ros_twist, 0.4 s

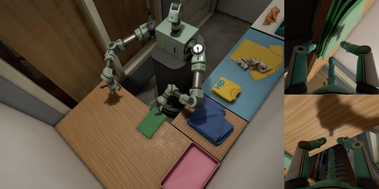R 592 -217 906, 0 0 -100, -87 -49 0, 33, tips 0 -24 147, 21 12 147, -21 12 147. L 504 139 808, 88 -10 -47, 33 83 44, 55, tips 0 35 147, 31 -18 147, -31 -18 146. Base. Camera 832 604 2204, -24 -41 -88, -67 73 -16

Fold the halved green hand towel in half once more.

right_twist: {linear: {x: 0.000, y: 0.000, z: 0.000}, angular: {x: 0.00, y: 0.00, z: 0.00}}
right_gripper: {position: 0.032}
right_thumb: {thumb_x: 0.000, thumb_y: 0.000, thumb_z: 0.000}
right_index: {index_x: 0.000, index_y: 0.000, index_z: 0.000}
right_middle: {middle_x: 0.000, middle_y: 0.000, middle_z: 0.000}
left_twist: {linear: {x: -0.007, y: 0.001, z: -0.004}, angular: {x: 0.00, y: 0.00, z: 0.00}}
left_gripper: {position: 0.041}
left_thumb: {thumb_x: 0.000, thumb_y: -0.016, thumb_z: 0.000}
left_index: {index_x: -0.011, index_y: 0.005, index_z: 0.000}
left_middle: {middle_x: 0.011, middle_y: 0.006, middle_z: 0.000}
cmd_vel: {linear: {x: 0.000, y: 0.000}, angular: {z: 0.000}}
